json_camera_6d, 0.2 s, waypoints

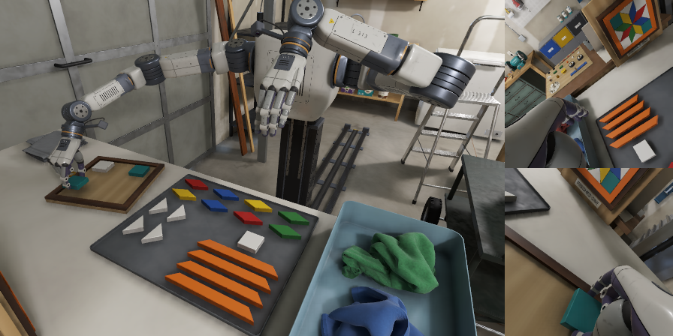R -578 40 979, -3 86 51, -18 50 -85, 32, tips 15 15 125, 15 79 125, 6 45 62, -10 42 56, -22 42 51. L 43 -107 660, -3 86 52, 45 -45 77, 96, tips 15 12 123, 21 -106 124, 4 -106 125, -13 -107 122, -28 -104 102. Base. Camera 608, 3 -86 -52
{"right": {"position": [-0.578, 0.040, 0.979], "rotation": [0.983, 0.115, -0.141, -0.180, 0.497, -0.849], "gripper": 0.032, "thumb": [0.015, 0.015, 0.125], "index": [0.015, 0.079, 0.125], "middle": [0.006, 0.045, 0.062], "ring": [-0.010, 0.042, 0.056], "little": [-0.022, 0.042, 0.051]}, "left": {"position": [0.043, -0.107, 0.660], "rotation": [-0.892, -0.256, 0.373, 0.451, -0.451, 0.770], "gripper": 0.096, "thumb": [0.015, 0.012, 0.123], "index": [0.021, -0.106, 0.124], "middle": [0.004, -0.106, 0.125], "ring": [-0.013, -0.107, 0.122], "little": [-0.028, -0.104, 0.102]}, "base": [0.000, 0.000, 0.000]}

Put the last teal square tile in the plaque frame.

{"right": {"position": [-0.578, 0.043, 0.980], "rotation": [0.983, 0.119, -0.139, -0.181, 0.500, -0.847], "gripper": 0.017, "thumb": [0.015, 0.028, 0.122], "index": [0.016, 0.065, 0.123], "middle": [0.006, 0.045, 0.062], "ring": [-0.010, 0.042, 0.057], "little": [-0.021, 0.042, 0.051]}, "left": {"position": [0.043, -0.107, 0.660], "rotation": [-0.892, -0.256, 0.373, 0.451, -0.451, 0.770], "gripper": 0.096, "thumb": [0.015, 0.012, 0.123], "index": [0.021, -0.106, 0.124], "middle": [0.004, -0.106, 0.125], "ring": [-0.013, -0.107, 0.122], "little": [-0.028, -0.104, 0.102]}, "base": [0.000, 0.000, 0.000]}
